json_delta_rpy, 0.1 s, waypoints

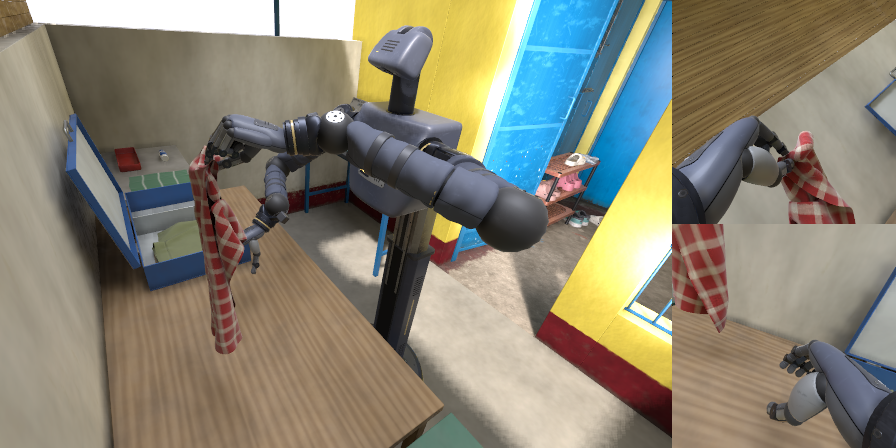R 509 -71 170, 23 34 -91, 97 -10 21, 54, tips 15 12 125, 21 81 126, 4 82 125, -13 82 121, -28 84 109. L 587 112 581, 64 -29 -71, -65 29 -71, 0, tips 16 -40 123, 17 -55 125, 7 -45 63, -10 -43 56, -22 -42 51. Base. Camera 714 687 806, -49 -70 -52, -84 53 7

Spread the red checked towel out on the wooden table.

{"right": {"position": {"x": 7.4, "y": 26.5, "z": -3.3}, "rotation": {"roll": 6.0, "pitch": -2.6, "yaw": -6.1}, "grip": 0.58, "thumb": {"thumb_x": 0.1, "thumb_y": -0.2, "thumb_z": 0.0}, "middle": {"middle_x": 0.0, "middle_y": 0.2, "middle_z": 0.0}, "ring": {"ring_x": -0.1, "ring_y": 0.1, "ring_z": 0.0}, "little": {"little_x": 0.0, "little_y": 1.0, "little_z": 0.0}}, "left": {"position": {"x": -0.4, "y": 0.1, "z": 0.2}, "thumb": {"thumb_x": 3.1, "thumb_y": -27.6, "thumb_z": -14.0}, "index": {"index_x": 5.1, "index_y": 27.7, "index_z": -15.0}, "middle": {"middle_x": 0.0, "middle_y": 0.2, "middle_z": 0.2}, "ring": {"ring_x": -0.5, "ring_y": 0.5, "ring_z": 0.5}, "little": {"little_x": 0.4, "little_y": 0.0, "little_z": 0.0}}, "base": {"forward": 0.0, "left": 0.0, "turn_left": 0.1}}
